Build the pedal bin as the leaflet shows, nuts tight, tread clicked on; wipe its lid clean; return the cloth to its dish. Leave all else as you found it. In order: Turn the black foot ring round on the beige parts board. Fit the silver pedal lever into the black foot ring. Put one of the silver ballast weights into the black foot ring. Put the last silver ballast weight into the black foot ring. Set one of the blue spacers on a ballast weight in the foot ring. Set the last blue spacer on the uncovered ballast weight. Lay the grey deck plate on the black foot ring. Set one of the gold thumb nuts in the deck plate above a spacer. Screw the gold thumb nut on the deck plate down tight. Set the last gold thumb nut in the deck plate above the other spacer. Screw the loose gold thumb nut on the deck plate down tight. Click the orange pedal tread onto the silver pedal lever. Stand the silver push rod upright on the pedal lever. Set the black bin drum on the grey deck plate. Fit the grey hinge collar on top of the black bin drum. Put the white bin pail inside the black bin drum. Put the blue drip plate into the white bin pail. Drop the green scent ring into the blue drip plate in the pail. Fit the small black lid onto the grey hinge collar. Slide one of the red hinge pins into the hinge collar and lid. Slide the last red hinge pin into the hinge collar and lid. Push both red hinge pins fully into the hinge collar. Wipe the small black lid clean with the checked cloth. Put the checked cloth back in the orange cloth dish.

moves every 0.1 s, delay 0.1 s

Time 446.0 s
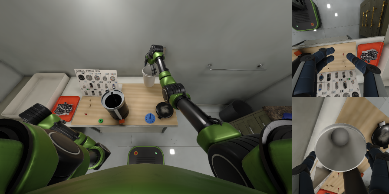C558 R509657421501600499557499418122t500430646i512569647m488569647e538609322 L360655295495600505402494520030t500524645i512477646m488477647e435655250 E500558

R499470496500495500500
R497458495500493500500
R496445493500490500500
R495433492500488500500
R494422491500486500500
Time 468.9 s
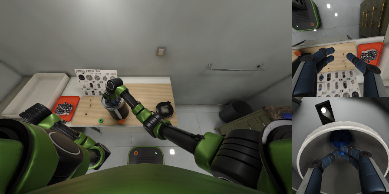C558 R436674343501600499599499515000t500492645i512508646m488509646e513634286 L360654296495600506402494520030t500524645i512477646m488477647e435655251 E500558

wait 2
R502499498
hold
Rt500502498i500498499m500498499
Rt500497500i500503500m500502500
Rt500493501i500506501m500505501
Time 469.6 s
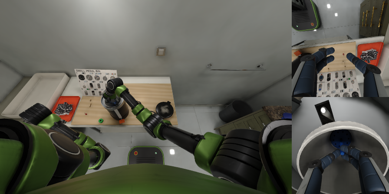C558 R436674343501600499599499515000t500492645i512508646m488509646e513634286 L361654296495600505402494520030t500524645i512477646m488477647e435655251 E500558

Rt500493501i500506501
Ri500506501m500505501
Ri500505500m500504500
hold
Ri500501500m500500499
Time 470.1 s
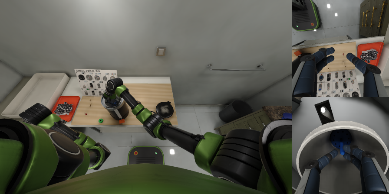C558 R436674343501600499599499515013t500485646i512515647m488515647e513634286 L361654296495600505402494520030t500524645i512477646m488477647e435655251 E500558

Ri500499500m500499500
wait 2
R501492499i500499500 L505504502500501500500t500508500i500492500m500492500
R501484499 L509509505500502500500t500512500i500488500m500488500
R500473499 L515518510499504499500
R501465499 L521526515499506499500m500493500
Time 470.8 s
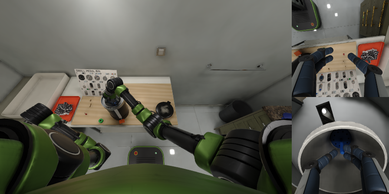C558 R436672343501600499599499515013t500484646i512515646m488515647e513634286 L361656297495600505402494521041t500530646i512472647m488472647e436655250 E500558

R501460499 L527535520498509499500
R503458501 L534544525498510498500
R507459507501501499500 L540552530498512498500
R513462516502502499500 L544557534498513497500
R521465527504503498500 L547561536498515497500
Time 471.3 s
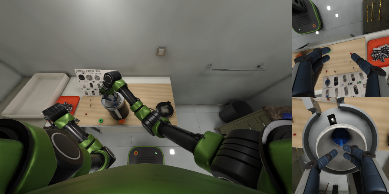C558 R437658344501600500599499515013t500484646i512515646m488515647e511631289 L372670305497600503405496532053t500536645i512465647m488466647e444656245 E500558

R530469536506503498500 L547562537498515497500
R540473538508504497500 L545559534498514498500
R549477534509504497500 L541554532499512498500
R559483522509504496500 L536546526499511498500
R568489510509504496500 L530538521499509498500
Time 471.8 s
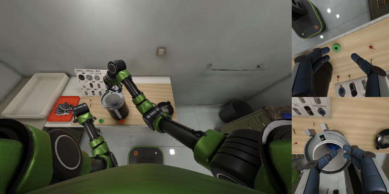C558 R448646357504600507599495510013t500484646i512515646m488515647e513628295 L389693319501600499413501549054t500536645i512465647m488465647e449656239 E500558

R577494499509504496500 L523528516499507498500
R585497493509505495500 L517519511500505499500
R590498490509505494500 L510511506
R592499488510505494500
R593500487511505495500
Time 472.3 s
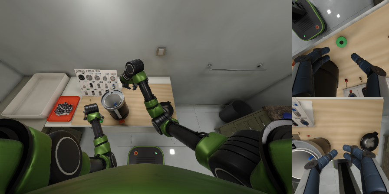C558 R477643359510598519599489503013t500484646i512515646m488515647e526638290 L397705326503600498418503557054t500536645i512465647m488465647e448656239 E500558

R594500487512506495500 L501500500
R594500487512506496500
R594500487512506496500
R594500487512506495500 L501499499
R593500487512506494500
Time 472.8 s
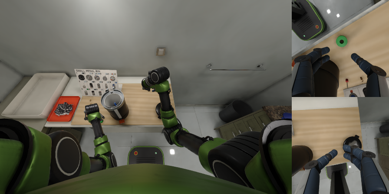C558 R513643355517593533599484494013t500484646i512515646m488515647e543649277 L397705326503600498418503557054t500536645i512465647m488465647e447656239 E500558

R593500488511506493500
R592500488510506493500
R592500488509506493500
R592500488508505493500
R593500488507505493500
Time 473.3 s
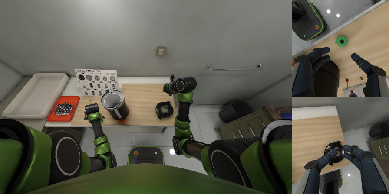C558 R549643351527585545596478484013t500484646i512515646m488515647e555654264 L397705327503600498418503557054t500536645i512465647m488465647e447656239 E500558

R593500488507505493500
R593500489508505493500
R593500488509505493500
R592500488509505494500
R589501487509505494500
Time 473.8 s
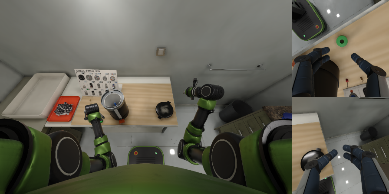C558 R585643347536578551593473475013t500484646i512515646m488515647e560655256 L397705327503600498418503557054t500536645i512465647m488465647e447656239 E500558

R581503482509505494500
R571506476509505494500
R556510466509505494500
R542513459508505494500
R528514455507505495500
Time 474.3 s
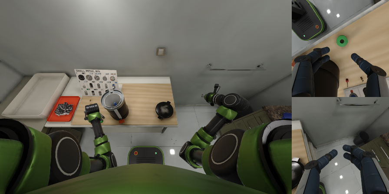C558 R616645340545568558589470466013t500484646i512515646m488515647e562655252 L397705327503600498418503557054t500536645i512465647m488465647e447656239 E500558

R517514457506504495500
R509512464504503496500
R505510473503502497500
R502506483
hold
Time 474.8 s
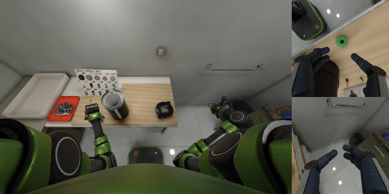C558 R624650326551561560586468460013t500484646i512515646m488515647e552656242 L397705327503600498418503557054t500536645i512465647m488465647e447656240 E500558

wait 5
L499500499
hold
hold
R499500498
hold
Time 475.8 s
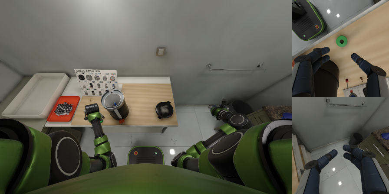C558 R624651324552560560585467459013t500484646i512515646m488515647e550656240 L397705327503600498418503557054t500536645i512465647m488465647e447656240 E500558

hold
R500499499
R500499499 L499500499
L497504496
L495510494
L492518490
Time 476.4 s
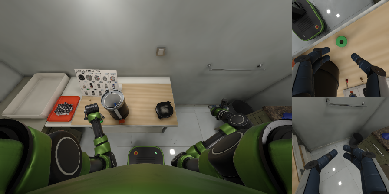C558 R624651324552560560585467459013t500484646i512515646m488515647e550656240 L397706326503600498418503557054t500536645i512465647m488465647e447656240 E500558

L491524489
L492528490
L494528493
L497526495
L498521497
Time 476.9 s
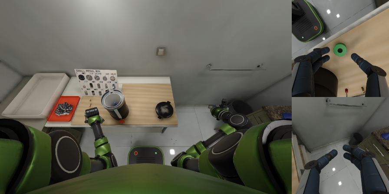C558 R624651324552560560585467459013t500484646i512515646m488515647e550656240 L394716324503600498418503557054t500536645i512465647m488465647e448656239 E500558

L499514498500500500500
hold
hold
hold
hold
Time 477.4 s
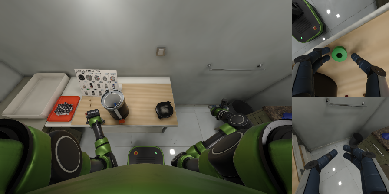C558 R624651324552560560585467459013t500484646i512515646m488515647e550656240 L393720323503600498418504557054t500536645i512465647m488465647e448656239 E500558

Lt500496500i500504500m500504500
Lt500495500i500505500m500505500
Li500505500m500505500
Lt500495500i500505500m500505500
Lt500495500i500505500m500505500
Lt500495500i500505500m500505500
Lt500495500i500505500m500505500
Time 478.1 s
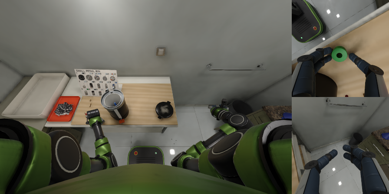C558 R624651324552560560585467459013t500484646i512515646m488515647e550656240 L393720323503600498418504557041t500529645i512472647m488472647e448656239 E500558

Lt500495500i500505500m500505500
Lt500500501i500505500m500505500
Lt500498499i500502499m500502499
Lt500494498i500504499m500504499
Lt500491497i500504498m500505498
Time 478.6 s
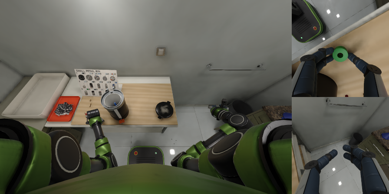C558 R624651324552560560585467459013t500484646i512515646m488515647e550656240 L393720323503600498418504557034t500527646i512476647m488476647e448656239 E500558

hold
Lt500492498i500506498m500506498
Li500506499
hold
hold
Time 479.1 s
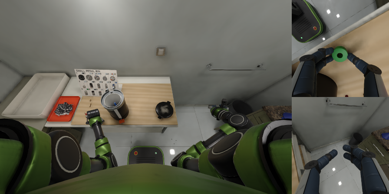C558 R624651324552560560585467459013t500484646i512515646m488515647e550656240 L394720323503600498418504557032t500525645i512476646m488476646e448656239 E500558

L500492499
L500484499
L501473500
L501464500500502500500
L503452501500504500500
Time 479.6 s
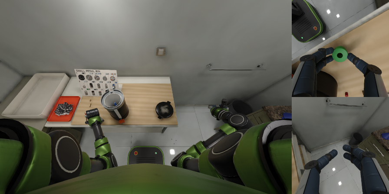C558 R624651324552560560585467459013t500484646i512515646m488515647e550656240 L394717323503600498418503557032t500525645i512476647m488476646e448656238 E500558

L505441501500506500500
L506429502500507500500
L507419503500509500500
L508413503500510499500
L509410503500510499500
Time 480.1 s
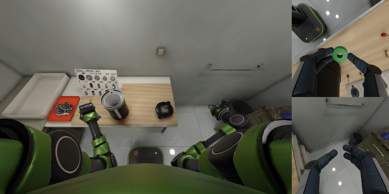C558 R624651324552560560585467459013t500484646i512515646m488515647e550656240 L395694324502600498423503563032t500525645i512476647m488476646e447656240 E500558

L509410503500510499500
L511412503500510499500
L515420505499510500500
L521431509499510500500
L531445514499510500500
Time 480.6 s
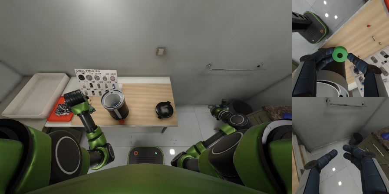C558 R624651324552560560585467459013t500484646i512515646m488515647e550656240 L399659326502600498432503573032t500525645i512476647m488476646e441655253 E500558

L542459519500510499500
L554473525500510499500
L563485530500509499500
L566496531500509500500
L564504530500509500500
